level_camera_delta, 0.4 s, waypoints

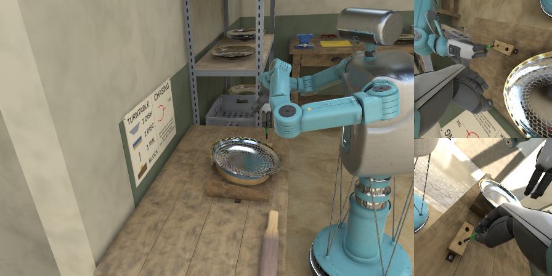R 246 669 1458, 1 100 0, -32 0 -95, 2, tips 15 37 124, 24 52 125, 6 56 125. L 157 542 1325, -69 69 -20, -17 -43 -89, 25, tips 16 -28 124, 24 -68 125, 6 -68 125. Base. Camera 811, -3 44 90, 100 6 0

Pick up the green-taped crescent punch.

R484472487496530485498t502513496i498493497m500493497 L504504500497508508503t499502501i500499501m500500500 B500500500
